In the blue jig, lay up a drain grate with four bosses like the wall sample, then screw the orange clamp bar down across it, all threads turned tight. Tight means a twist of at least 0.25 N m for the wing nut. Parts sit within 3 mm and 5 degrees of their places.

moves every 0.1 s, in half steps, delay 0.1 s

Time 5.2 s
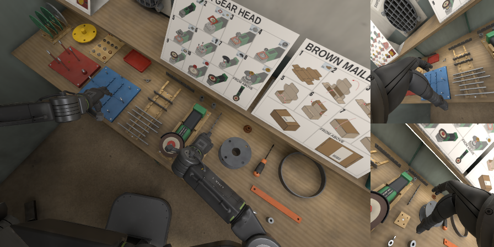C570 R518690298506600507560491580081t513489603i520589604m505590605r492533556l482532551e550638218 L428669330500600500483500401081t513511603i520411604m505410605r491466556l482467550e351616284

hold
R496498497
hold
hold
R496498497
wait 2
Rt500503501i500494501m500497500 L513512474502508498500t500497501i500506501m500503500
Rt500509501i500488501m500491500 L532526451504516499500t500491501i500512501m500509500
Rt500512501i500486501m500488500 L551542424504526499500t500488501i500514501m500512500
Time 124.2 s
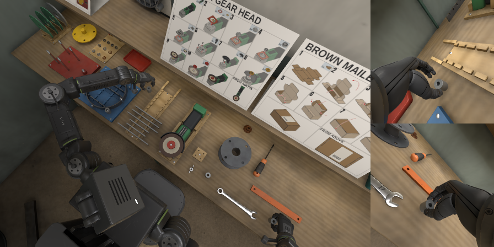C570 R603738225500600500549500587017t513523605i520554605m505552605r492536547l482535542e537708157 L453742393500600500419500442038t513486605i520436606m505435606r491466555l482467550e369683344

hold
hold
Lt500497500i500505500m500504500
Lt500495500i500507500m500506500
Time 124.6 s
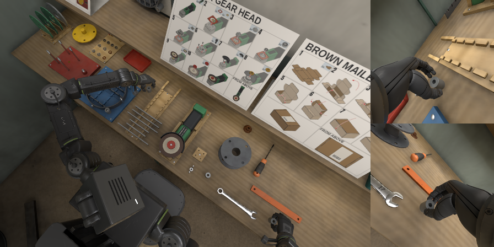C570 R603738225500600500549500587017t513523605i520554605m505552605r492536547l482535542e537708157 L453745393500600500419500442038t513486605i520436606m505435606r491466555l482467550e370684344

Lt500494500i500507500m500506500
Lt500495499i500508499m500506499
Lt500495499i500507499m500506499
Lt500495500i500507500m500506500
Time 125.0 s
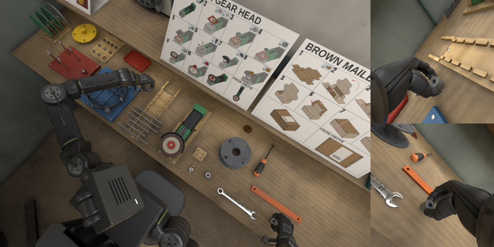C570 R603738225500600500549500587017t513523605i520554605m505552605r492536547l482535542e537708157 L453745393500600500419500442023t513480604i520445606m505443605r491466555l482467550e370684344

Rt501520493m500490496 Lt500501500i500501500m500505500
Lm500505500
L498500498t500494499i500505499m500502499
Lt501484497i499509498m500504498r500500499l500500498
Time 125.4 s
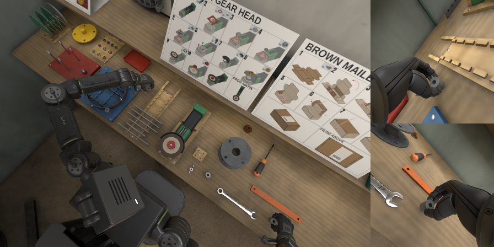C570 R603738225500600500549500587017t512524604i520554605m505552605r492536547l482535542e537708157 L453745393500600500419501442021t513481605i520447606m505448606r491466555l482467550e370684344

Lt501480495i499510497m500505497r500500497l501500498
Lt502482495i498510497m500506497
Lt502482495i498511496m500507497r500500498l501499498
Lr500500498
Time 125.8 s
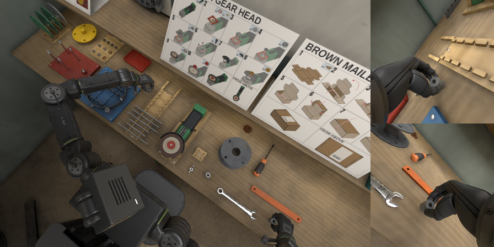C570 R603738225500600500549500587017t512524604i520554605m505552605r492536547l482535542e537708157 L453745393500600500419501442018t512478605i520448606m505448605r491466553l482467548e370684344

Lr500500498l500500498
hold
Lt503482495r500500498l500500498
L498496500
L498482500
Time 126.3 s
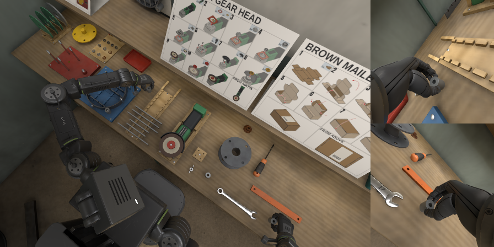C570 R603738225500600500549500587017t512524604i520554605m505552605r492536547l482535542e537708157 L453745393500600500419500442018t512478605i521448606m505448605r492466550l482467545e370684344

L498466500r500499498l500499498
L501452504500504500500
L504448513500510500500
L508450524500518500500t504480494i498512496r500499499l500499499
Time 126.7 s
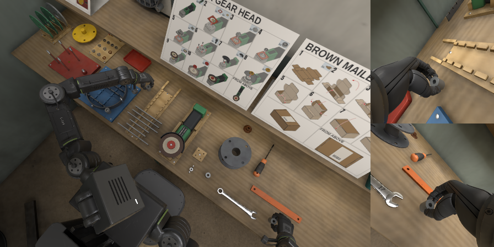C570 R603738225500600500549500587017t512524604i520554605m505552605r492536547l482535542e537708157 L453741394500600500418500443018t512479605i521448606m505448605r492465548l482466543e369683344

L510458532500522500500t504478493i497513496m500508497e528482514
L509472528500520500500t504475491i497514495m499509496e522488510
hold
Lt503476492i498515494
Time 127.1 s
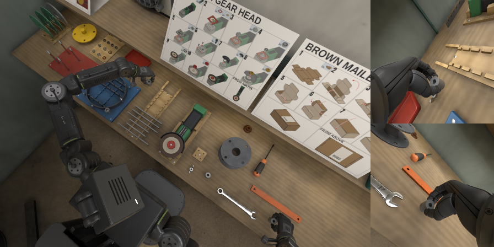C570 R603738225500600500549500587017t512524604i520554605m505552605r492536547l482535542e537708157 L454735398500600500412500452017t513478604i520448606m505449605r492464547l481465543e372681346

Lt503477492m500509496
hold
hold
B500501500
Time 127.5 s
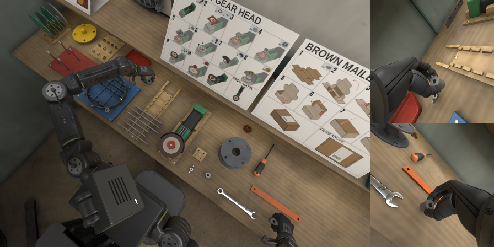C570 R603738225500600500549500587017t512524604i520554605m505552605r492536547l482535542e537708157 L455734398500600500412500453017t513478605i522448606m505449605r492464547l481465543e373681346

B500507500
B500518500
B499532499
B499544499
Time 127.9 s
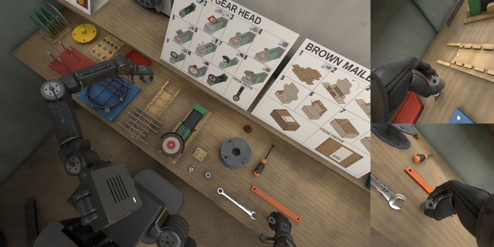C570 R599738227500600500549500587017t512524604i520554605m505552605r492536547l482535542e534708159 L451734401500600500412500453017t513478605i522448606m505449605r492464547l481465543e370681348

B499554499
B499560499
Li496516494m500508497 B499564498
B499564498
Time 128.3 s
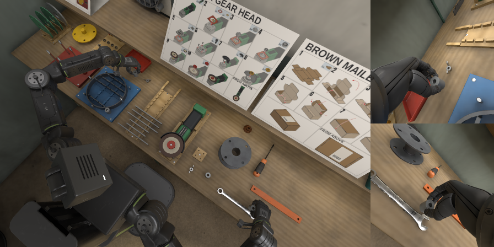C570 R579738240500600500550500587017t512524604i520554605m505552605r492536547l482535542e516708170 L431734414500600500412500453017t513478605i522448606m505449605r492464547l481465543e353681360

B499562499
B498556499
B499548499
B499537499
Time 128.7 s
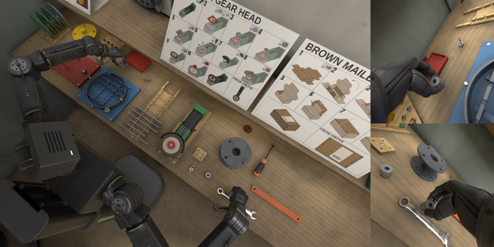C570 R557737254500600500550500587017t512524604i520554605m505552605r492536547l482535542e494708184 L410735428501600500411500454017t513478605i521448606m505449605r492464547l481465543e331681374

B500525500
B500512500
hold
hold
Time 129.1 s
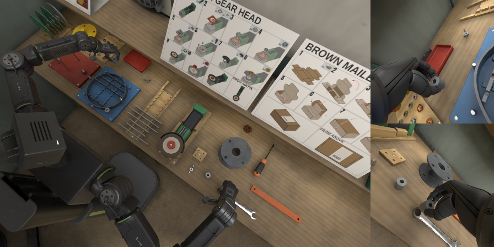C570 R549737259500600500550500586017t512524604i520554605m505552605r492536547l482535542e484708191 L403735433501600500411500454017t513478605i521448606m505449605r492464547l481465543e322681381

hold
L496498499
hold
hold
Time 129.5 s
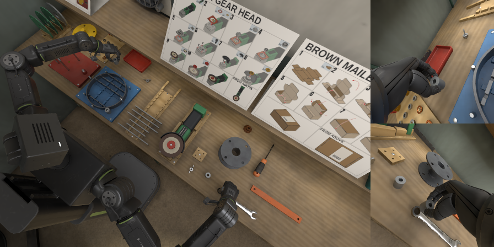C570 R550738258500600500550500586017t512524604i520554605m505552605r492536547l482535542e484708190 L404734433500600500411500454017t513478605i521448606m505449605r492464547l481465543e322681381

hold
hold
R480486521500498500500 L481496482498510500500
R459474543500496500500 L462492466498518500500
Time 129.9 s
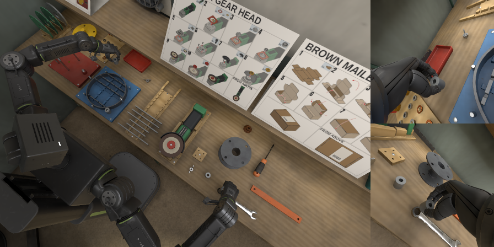C570 R550738258500600500550500586017t512524604i520554605m505552605r492536547l482535542e484708190 L404734433500600500411500454017t513478605i521448606m505449605r492464547l481465543e322681381

R434458569500494500500 L443490448496528497500
R419450584500492500500 L433488438496534497500
R411444593500490500500 L435488438494534497500
R408446598500490500500 L443490446494530499500
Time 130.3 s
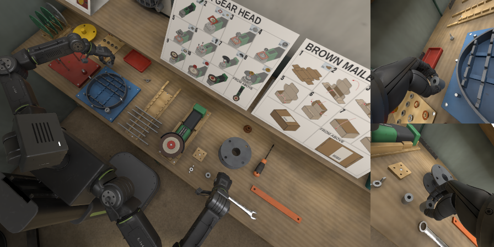C570 R540732269500600500547500588017t512524604i520554605m505552605r492536547l482535542e485706191 L395733425501600499406500467017t513478605i521448606m505449605r492464547l481465543e314683377

R407444600500490500500 L462492464496520499500
R407444600500490500500 Li496517493m500507497
R407444600500490500500
R405446600502490502500
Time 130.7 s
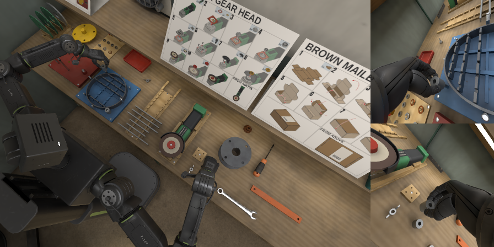C570 R526723285501600499543500590017t512524604i520554605m505552605r492536547l482535542e492700195 L390732419501600497403501478017t513478605i521448606m505449605r492464547l481465543e308685372

R405450600502490502500
R403454599502490502500
R403464603500490500500
R400476605500488500500
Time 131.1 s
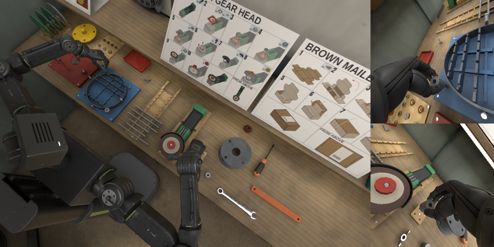C570 R511715301500600499538501593017t512524604i520554605m505552605r492536547l482535542e503693205 L389732419501600496402500478017t513478605i521448606m505449605r492464547l481465543e307685372

R400488607500488500500e563436618
R400496607502490500500e553432628
R400502605502490500500e540428638
R400508605502490500500e530434648
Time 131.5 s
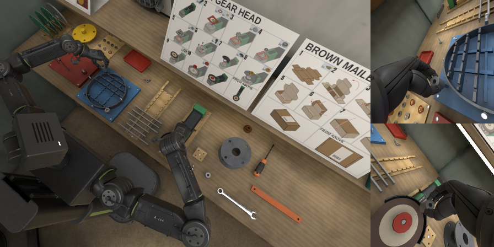C570 R495713318501600499532501595017t512524604i520554605m505553605r492536547l482535542e513683224 L389732419501600496402500478017t513478605i521448606m505449605r492464547l481465543e307685372

R400514605500490500500e521442655
R402520605500490500500e507452662
R402524607502488500500e495464662
R402526607502488502500e483474660
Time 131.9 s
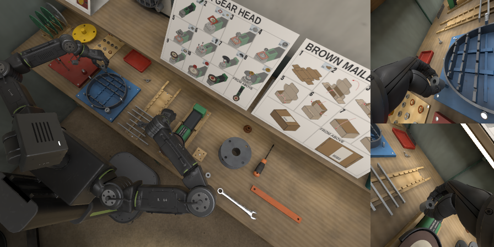C570 R480716335501600498527502596017t512524604i520554605m505553605r492536547l482535542e517673248 L389732419501600496402500478017t513478605i521448606m505449605r492464547l481465543e307685372

R402528605502490502500e472482657
R402528605502490500500e460490655
R402528605502490500500t503520493m499489495e451496647
R402530605502490500500e440506643
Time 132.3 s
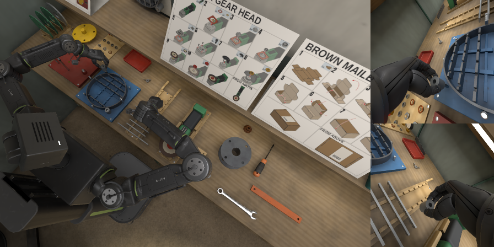C570 R464720352501600498521502598017t512524604i520554605m505552605r492536547l482535542e514669273 L389732419501600496402500478017t513478605i521448606m505449605r492464547l481465543e307685372

R404528606502490500500e434508632
R404528606502490500500e425516626
R404528606502490500500e418516617
R405528604502490500500
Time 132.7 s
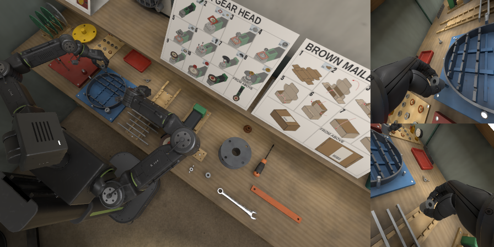C570 R449725369501600498516502599017t514524604i520554605m504552605r492536547l482535542e504669295 L389732419501600496402500478017t513478605i521448606m505449605r492464547l481465543e307685372

R405528604502490500500
R409528601502490500500t500520493m500490495
R419524590502490500500
R435518573
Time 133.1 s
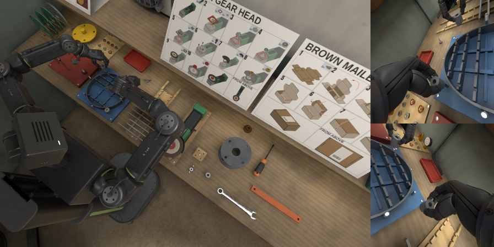C570 R435729383501600497511503599017t513524604i520554605m504552605r492536547l482535542e490673312 L389732419501600496402500478017t513478605i521448606m505449605r492464547l481465543e307685372

R460510547
R481504525502498498500
hold
hold
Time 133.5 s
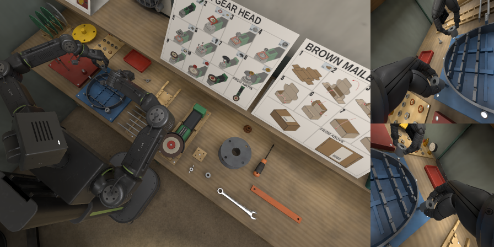C570 R426732393501600497508503600017t513524604i520554605m504552605r492536547l482535542e480677319 L389732419501600496402501478017t513478605i521448606m505449605r492464547l481465543e307685372

R502498498
R502498498502500500500
hold
R501498496
R501498496
hold
Li496518493m500506498
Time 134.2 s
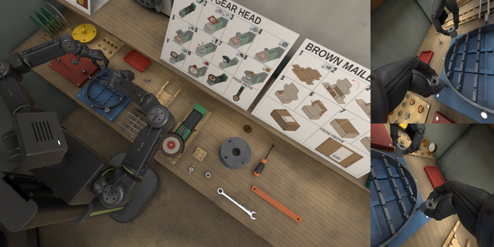C570 R426732394501600498508502600017t513524604i520554605m504552605r492536547l482535542e480677319 L389732419501600496402501478017t513478605i521448606m505449605r492464547l481465543e307685372

L501498496
R503496496 L503496494
hold
hold
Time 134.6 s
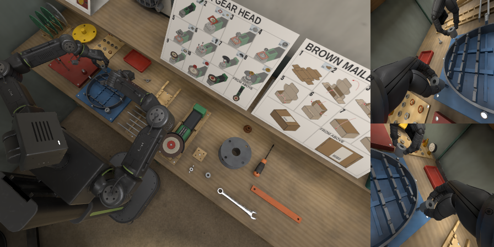C570 R426732394501600498508502600017t513524604i520554605m504552605r492536547l482535542e480677319 L389732419501600496402501478017t513478605i519448606m505449605r492464547l481465543e307685372

R501498496
hold
Lt501477492i498518493
hold
L501502496
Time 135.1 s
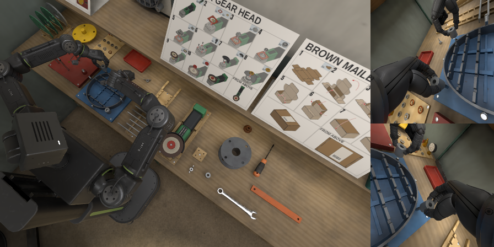C570 R427732393501600498508502600017t513524604i520554605m504552605r492536547l482535542e480677319 L390732419501600496402501478017t513478605i519448606m505449605r492464547l481465543e307685372

L501512496504500499500
L501518494
L501518494
L502516492
